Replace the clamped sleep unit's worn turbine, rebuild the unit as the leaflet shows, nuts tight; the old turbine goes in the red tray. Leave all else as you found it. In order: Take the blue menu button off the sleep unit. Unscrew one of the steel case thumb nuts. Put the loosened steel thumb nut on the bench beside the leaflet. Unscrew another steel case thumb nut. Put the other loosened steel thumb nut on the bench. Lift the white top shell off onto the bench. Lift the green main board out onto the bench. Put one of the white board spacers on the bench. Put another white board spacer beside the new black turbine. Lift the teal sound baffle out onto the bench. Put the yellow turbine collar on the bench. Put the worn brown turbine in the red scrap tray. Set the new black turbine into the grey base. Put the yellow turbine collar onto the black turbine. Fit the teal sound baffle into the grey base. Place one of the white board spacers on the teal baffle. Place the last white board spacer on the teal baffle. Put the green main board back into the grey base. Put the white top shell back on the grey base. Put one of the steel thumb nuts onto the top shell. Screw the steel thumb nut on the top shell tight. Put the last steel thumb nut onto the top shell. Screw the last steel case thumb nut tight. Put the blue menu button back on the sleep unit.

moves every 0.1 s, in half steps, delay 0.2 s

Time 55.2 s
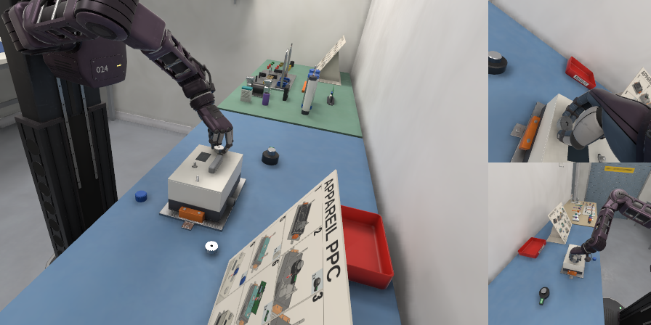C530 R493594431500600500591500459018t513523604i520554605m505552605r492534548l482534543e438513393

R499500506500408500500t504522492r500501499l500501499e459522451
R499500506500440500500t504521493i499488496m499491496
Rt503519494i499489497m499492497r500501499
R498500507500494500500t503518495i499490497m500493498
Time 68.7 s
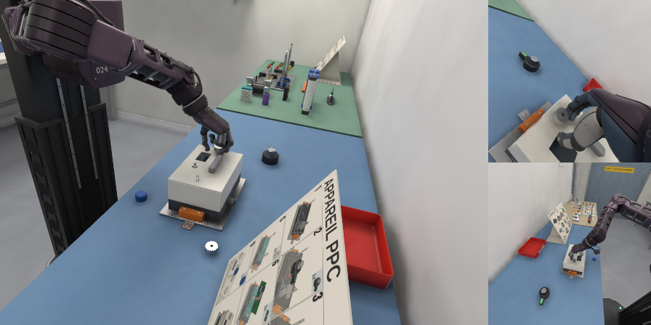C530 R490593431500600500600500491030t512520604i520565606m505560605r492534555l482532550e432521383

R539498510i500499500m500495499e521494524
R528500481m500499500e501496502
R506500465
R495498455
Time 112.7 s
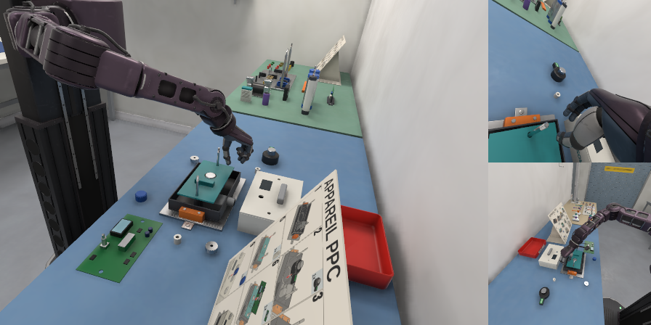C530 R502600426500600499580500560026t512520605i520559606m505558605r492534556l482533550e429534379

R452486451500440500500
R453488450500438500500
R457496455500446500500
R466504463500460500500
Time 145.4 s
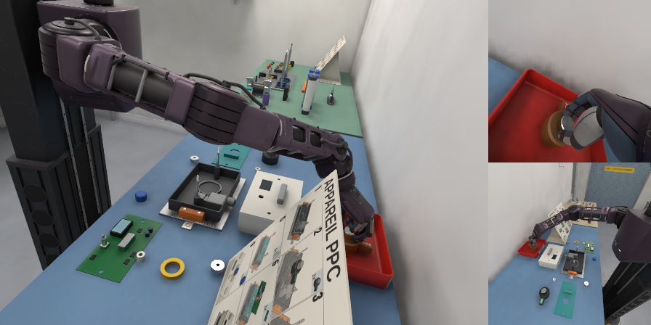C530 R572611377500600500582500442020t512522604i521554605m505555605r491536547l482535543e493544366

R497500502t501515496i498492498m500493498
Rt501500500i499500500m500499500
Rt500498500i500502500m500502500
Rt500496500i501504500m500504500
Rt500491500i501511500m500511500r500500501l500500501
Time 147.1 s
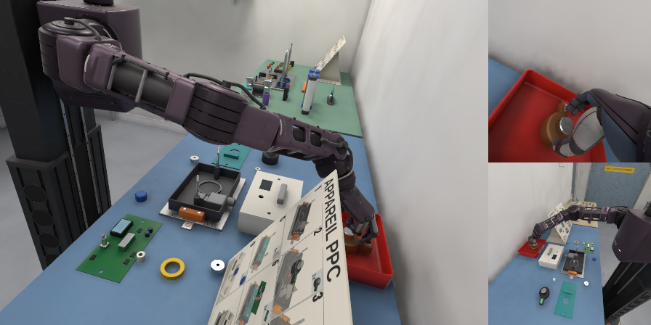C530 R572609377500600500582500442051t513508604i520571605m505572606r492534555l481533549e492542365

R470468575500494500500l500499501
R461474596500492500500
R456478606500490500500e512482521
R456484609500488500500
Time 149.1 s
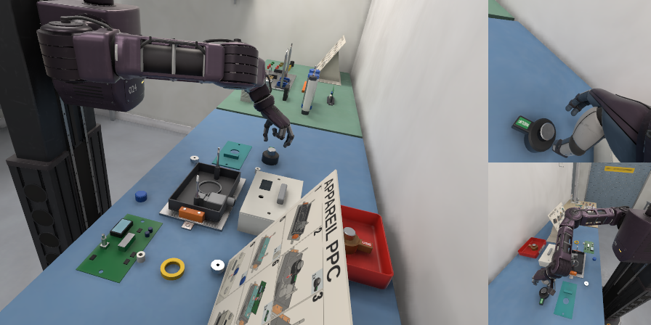C530 R536602468500600499595500468051t513508604i520571605m505572606r492534555l482532550e498536413

R498500501
hold
hold
hold
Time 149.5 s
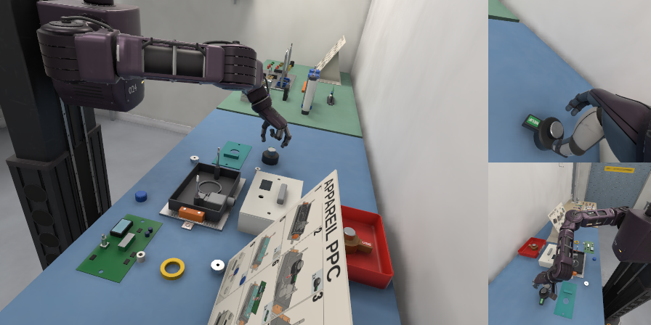C530 R535604469500600500595500469051t513508604i520571605m505572606r492534555l482532550e498536413

hold
R499500498
hold
R497500500
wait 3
R498508501t500505500i500495500m500495500
R498520501
R498526501t500505500i500495500m500495500e498528501
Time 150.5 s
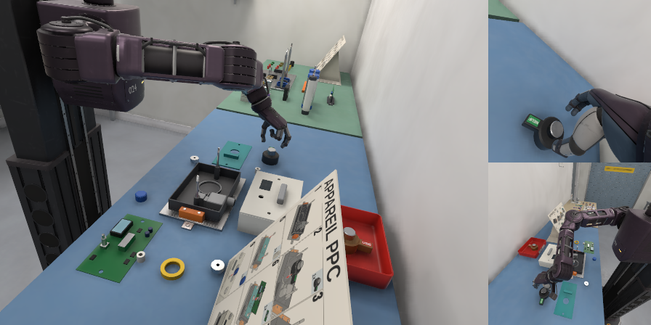C530 R535604469500600500595500469051t513508604i520571605m505571606r492534555l482532550e498537413

R498526501t500504500i500495500m500495500e498534501
R497526502t500504500i500495500m500494500e497530500
R497524502500500500500t500504500i500495500m500494500e497526502
R497516502t500504500i500495500m500494500
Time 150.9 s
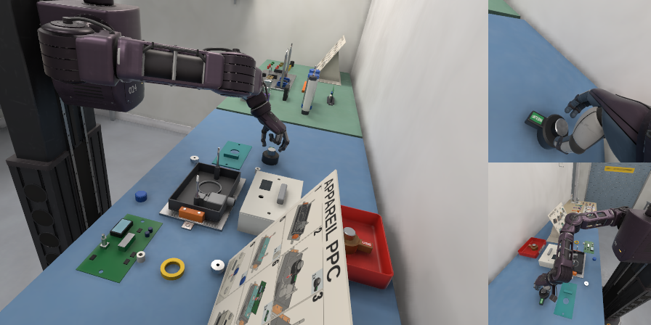C530 R535609469500600500595500469039t513513604i520564605m505565606r492534555l482532550e498543414

Rt500504500i500495500m500494500
Rt500504500i500495500m500494500
Rt500504500i500495500m500494500
Rt500504500i500495500m500494499
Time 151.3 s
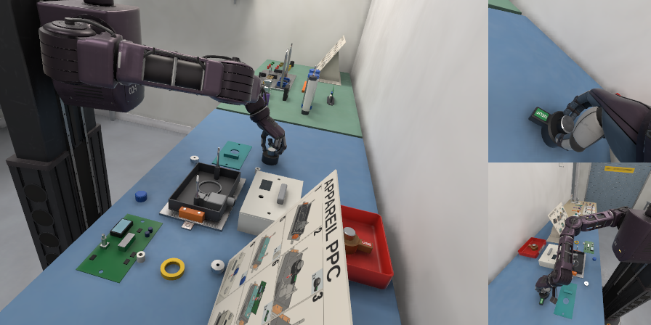C530 R535612469500600500595500469028t513518604i520558605m505558606r492534555l482532550e497545414

Rt500499500i500495500m500499499
Rt500502500i499499500m500498499
Rt501514497i499495498m500493497r500500499l501500499
Rt502525493i498491497m500489496r500500497l501500498
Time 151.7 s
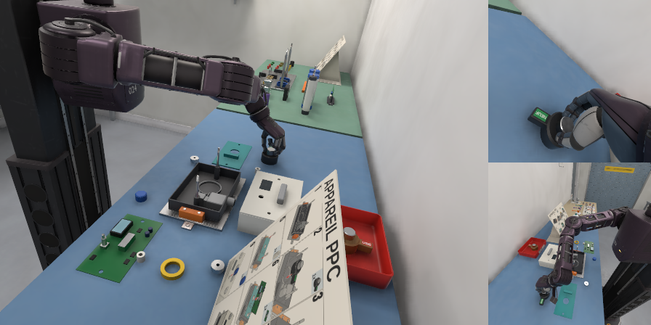C530 R535612469500600500595500469024t513518605i521554606m505555606r492534555l482532550e497545414

R500496500t502523493
R499478498t502522493i498490497m500488496l501500498e503480498
R499458498i498489496r500500498l501500498e505460496
R500446490500498500500r500500498e507448489
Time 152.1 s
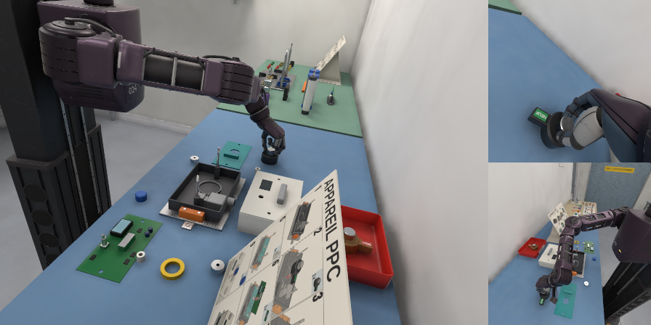C530 R535611469500600500595500469021t513521604i520554605m505554606r492534553l482532549e498543414

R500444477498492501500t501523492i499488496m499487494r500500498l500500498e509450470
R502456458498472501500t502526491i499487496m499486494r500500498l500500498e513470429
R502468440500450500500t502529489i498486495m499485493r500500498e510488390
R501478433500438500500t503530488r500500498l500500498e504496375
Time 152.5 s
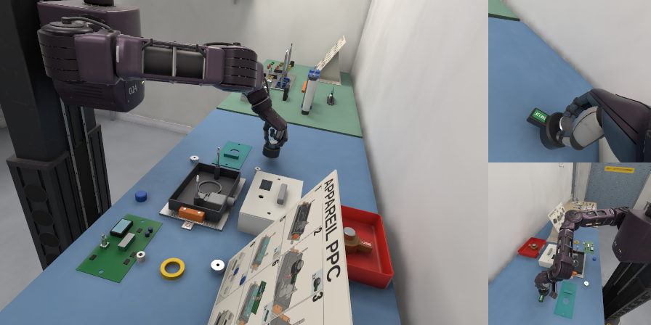C530 R535602466500600499596500473020t513521605i520554605m506553606r492534551l483533546e499535407

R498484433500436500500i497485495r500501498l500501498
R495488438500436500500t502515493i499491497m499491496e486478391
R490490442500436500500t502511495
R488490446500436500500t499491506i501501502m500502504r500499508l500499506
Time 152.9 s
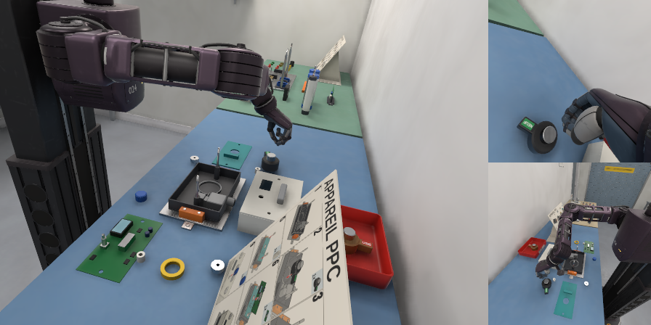C530 R535597453500600499599500514000t514540599i519545603m505543601r492534548l482533544e499532383

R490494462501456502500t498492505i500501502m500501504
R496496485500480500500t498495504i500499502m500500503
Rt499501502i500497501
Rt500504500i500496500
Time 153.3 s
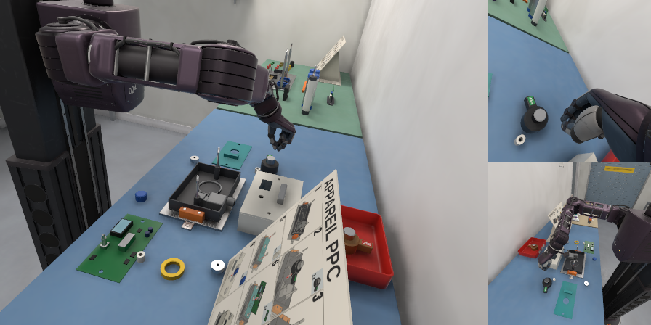C530 R534596443500600500588500548000t513533604i520546605m505543605r492533555l482532549e495530371

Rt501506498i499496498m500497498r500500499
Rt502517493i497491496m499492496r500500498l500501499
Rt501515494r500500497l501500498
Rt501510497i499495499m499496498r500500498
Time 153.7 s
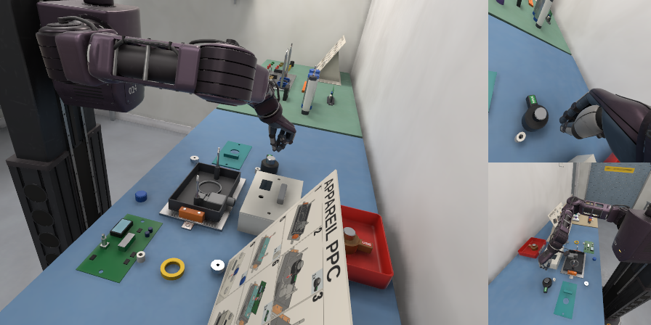C530 R534596444500600500587500549000t513535604i520542605m506542605r492534555l482532550e495530371

R498494504t500499500i501504501m500505501
R498490504t500482501i502518501m501521501r500500501l500500501
R497490502t500472501i501526500m500524501r500500502
R498494501t500474500i500525499m500525500
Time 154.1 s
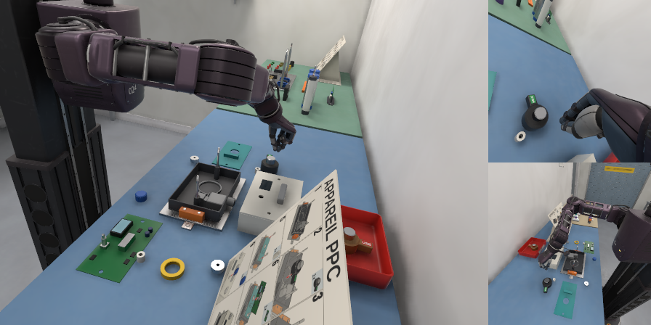C530 R534595444500600500587500549000t513536604i520543606m505543605r492533553l483532548e495529371

Ri499516498l500500501
Rt500493499m500507499l500500501
hold
hold
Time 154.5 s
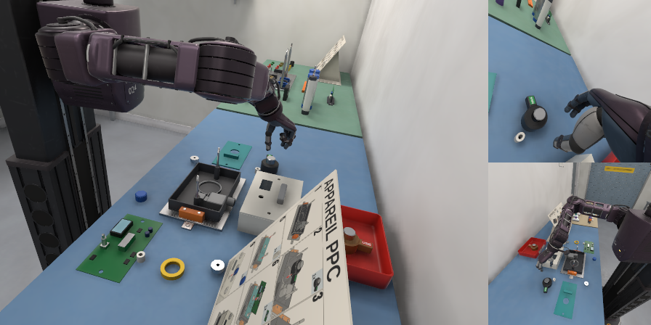C530 R534595444500600500587500549048t513509605i520570605m505570606r492533555l482533549e495529371

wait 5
R498498504
hold
hold
hold
R497502510500512500500
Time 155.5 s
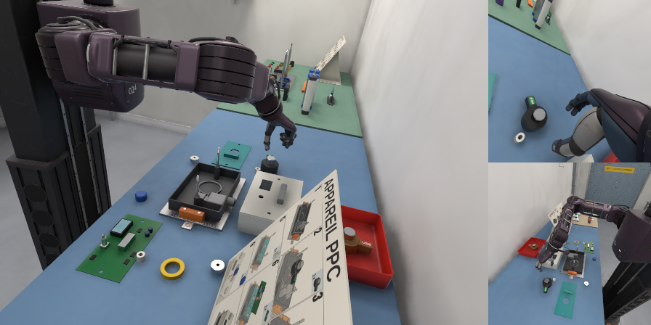C530 R534594444500600500587500549051t513507604i520571605m505571605r492533555l482533550e495529371

R498506517500526500500
R496510521500534500500
R496512521500538500500
R496514521500538500500
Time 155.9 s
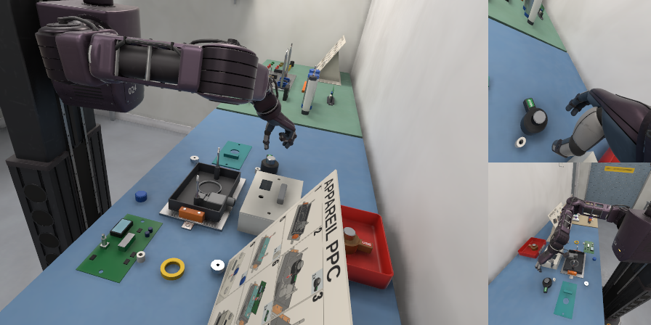C530 R534595446500600500593500536051t513507604i520571605m505571605r492533555l482533550e496531375

R497514522500538500500
R499516521499538498500e511510553
R498516520499538498500e509500554
R496516521500538500500
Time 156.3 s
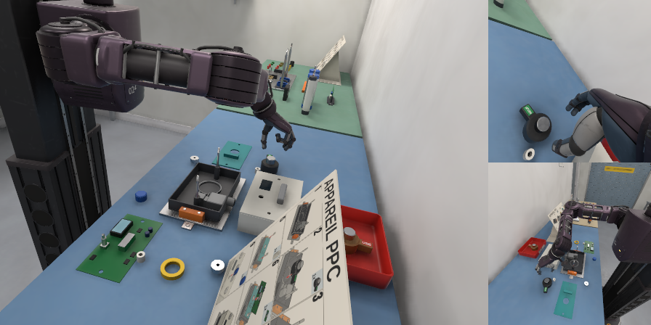C530 R534598450500600500599500510051t513507604i520571605m505571605r492533555l482533550e499534383

R496516521500538500500
R496520518500534500500
R498518517500530500500
R499512511500518500500
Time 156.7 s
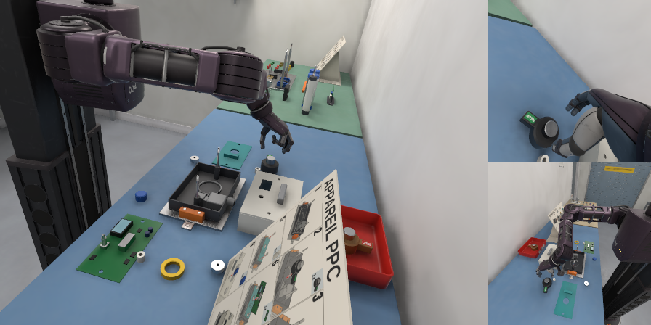C530 R533602454500600500599500485051t513507604i520571605m505571605r492533555l482533550e500537393

R499506506500508500500
R497502502
Re501446527
hold
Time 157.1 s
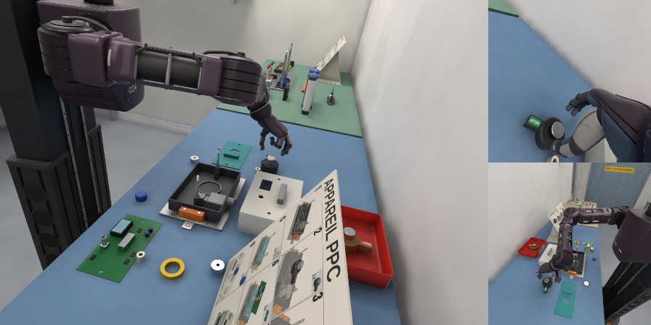C530 R533604455500600500597500476051t513507604i520571605m505571605r492533555l482533550e500539396

hold
R498510501t500506500i500494500m500495500e501486507
R497520500e501488514
R497524500499500498500t500506500m500495500e501494517
R497524500t500505500i500495500m500495500e500500513
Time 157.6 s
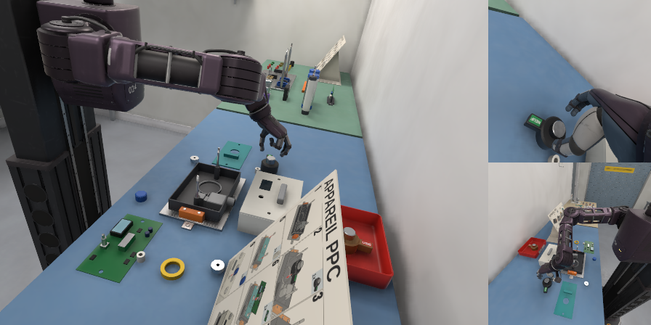C530 R533606455500600500597500477044t513511604i520567605m505568605r492533555l482533550e500537398

R497526500i500495500m500495500
R497524502t500504500m500495500
R498516501t500504500i500496500m500495500
Rt500504500i500496500m500495500
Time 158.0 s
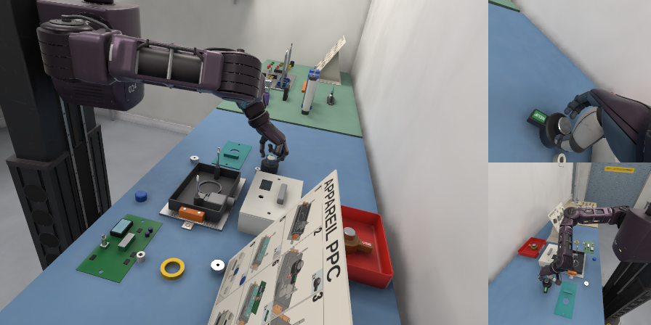C530 R533611455500600500597500477033t513516604i520561605m505562605r492533555l482533550e500538399

Rt500504500i500496500m500495500
Rt500504500i500496500m500495500
Rt500504500i500496500m500499500
Rt499499500i500496500m500501500
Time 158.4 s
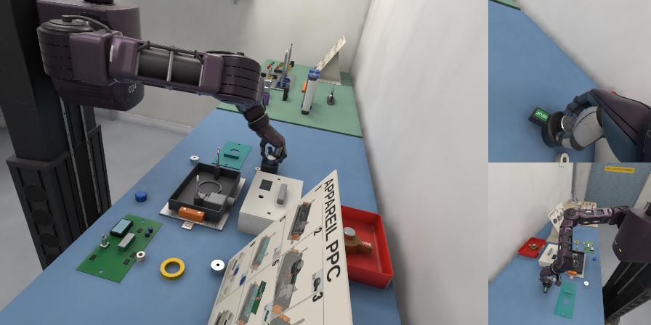C530 R533612455500600500597500477025t513520604i520557605m505557605r492533555l482533550e500539399

Rt499501500i499500500m500499500
Rt501512497i499496499m500493498r500500499l500500499
Rt502523493i498491497m499488496r500500498l500500498
R498496501r500500497l501500498
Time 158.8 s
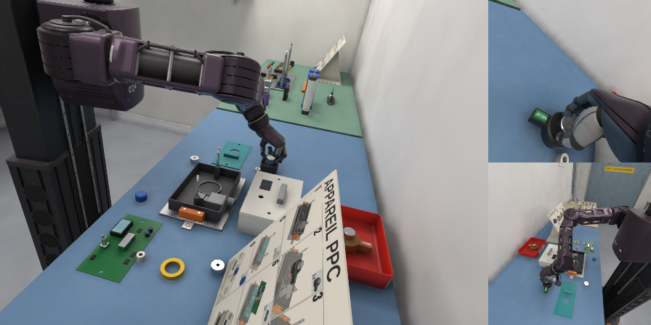C530 R533612455500600500597500477023t512520605i520556605m505556605r492533555l482533550e500539399

R498478501t502521493i499490497m499489496l501501498e501474502
R497458500t502521493i499489497r500500498l501501498e503456500
R497438500t502523492m500488495r500500498l500500498e500434503
R497432492500496500500t502525491i498487496m500486494r500500498l500500498e497428490
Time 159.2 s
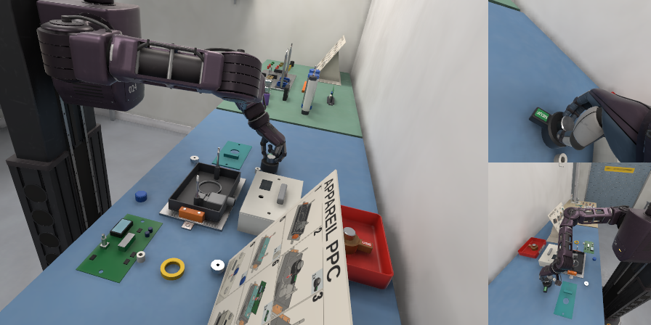C530 R533608455500600500597500477021t513522604i520555605m504556605r492533552l483533547e500535400

R494444477500478500500t503528489i498486495m500485494r500500498l500500498
R489462457500458500500r500500498
R486476450500444500500r500500498l500501498
R483484450500438500500r499501498e484496398
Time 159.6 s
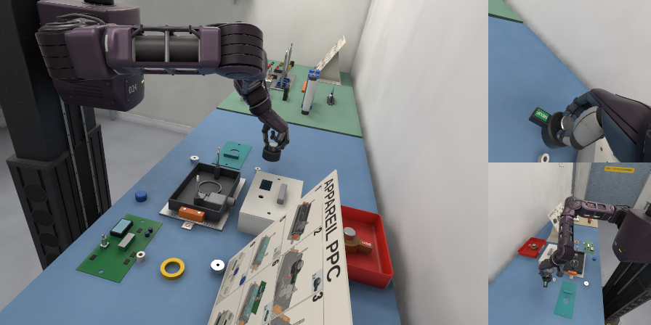C530 R532598451500600500600500490020t513522604i520555605m504555605r492533550l482533545e499523392

R481488454500436500500
R481488456500436500500
R479488458500434500500
R478490462500434500500
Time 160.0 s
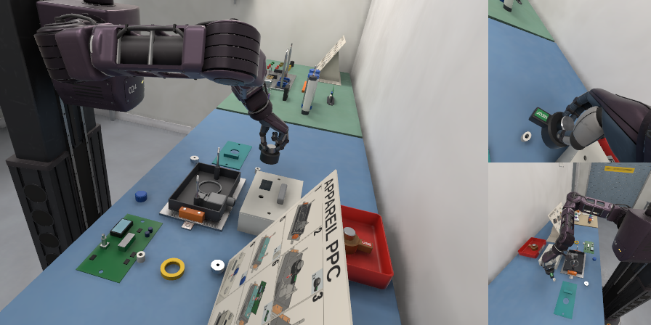C530 R529595441501600500594499533020t513522604i520555605m504555605r491534548l482534543e495522373

R476492463500434500500r500501499l500501499e470468452
R473494465498436501500e472460464
R473494468498438501500e475466471
R473494473500442500500e479480473
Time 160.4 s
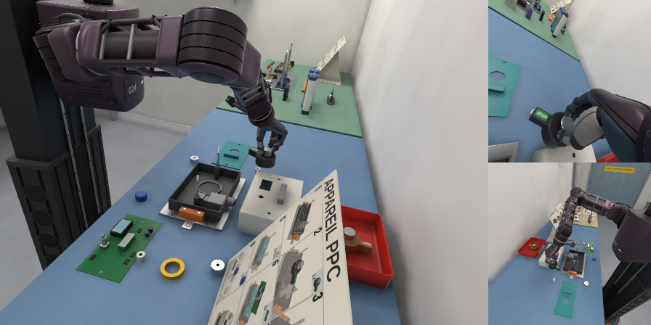C530 R524594433500600500570500571020t513522604i520555605m504555605r491535547l482535543e489516361

R476494476500446500500e481504466
R474496477500446500500e482536458
R471496479500440500500e479562448
R466496479500436500500e482562458
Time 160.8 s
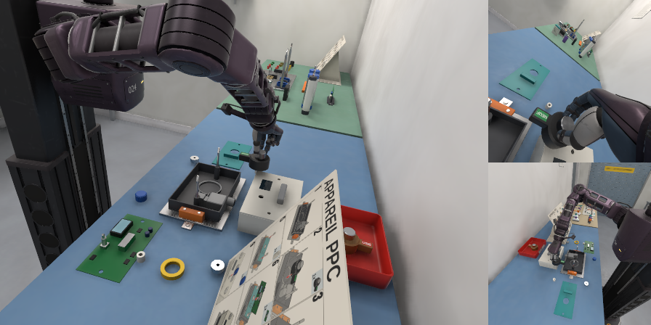C530 R520593427500600500539500592020t513522604i520555605m504555605r491535547l482535543e485516355

R463496478500434500500
R460496481500434500500
R458498482500432500500
R458498485500434500500
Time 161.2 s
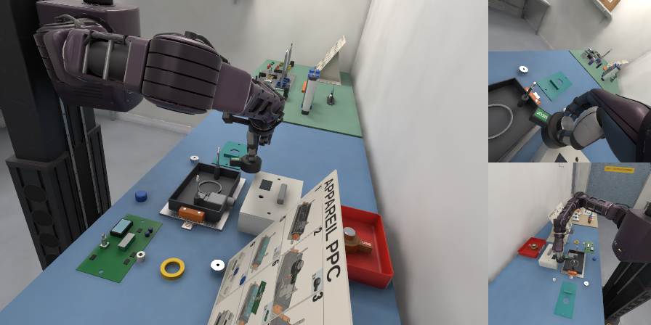C530 R513592423500600500496500600020t513522604i520555605m504555605r491535547l482535543e481527348

R456500486500434500500e506512508
R454500490500434500500t502528489r500501500
R453502491500434500500
R451502493499434498500e515498516
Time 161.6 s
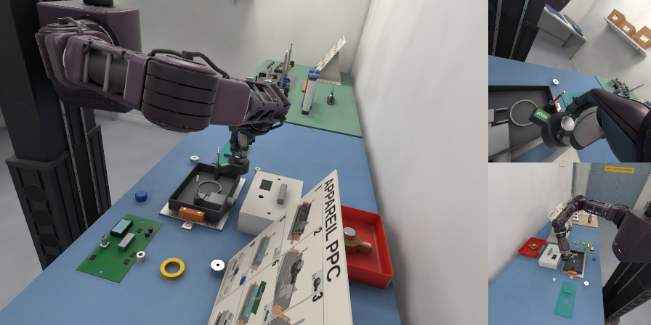C530 R504593419500600501452499588020t513522604i520555605m504555605r492535547l482535543e482531348

R448506495499434498500e516492520
R448506498500434500500e517496522
R449516499498442501500e518494526
R462524500498464501500e513494520
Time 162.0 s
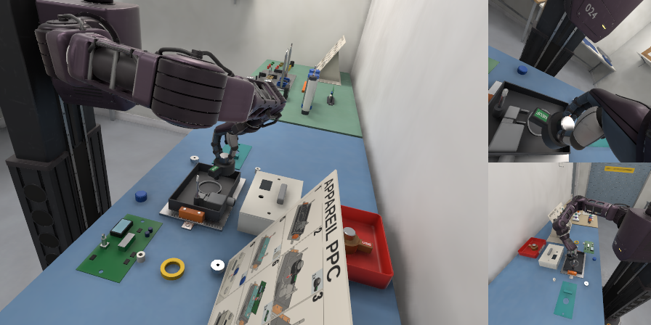C530 R494594418500600501418500557020t513522604i520554605m504555605r492536547l482535542e485531352

R473528501498482501500e510498515
R487516503500494500500
hold
hold
